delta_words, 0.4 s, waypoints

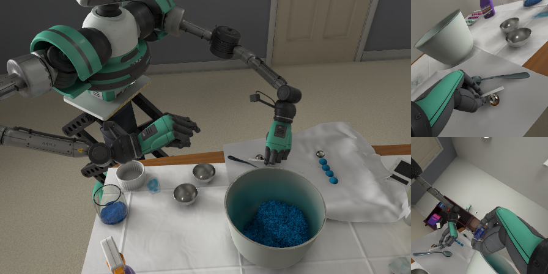R -63 528 609, 73 61 30, 57 -79 22, 17, tips 15 24 125, 15 69 126, 6 44 74, -10 40 66, -21 39 60. L 166 747 731, -13 99 3, 25 0 97, 0, tips 15 -38 124, 16 -56 125, 6 -44 74, -10 -40 66, -21 -39 59. Camera 763, -3 66 75, 100 5 0

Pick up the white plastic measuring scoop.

R close 1t500500500i499500499m500500501r500500501l500501500 L left 1 up 16 near 1t501488496i502510497m500500496r500500496l501499496
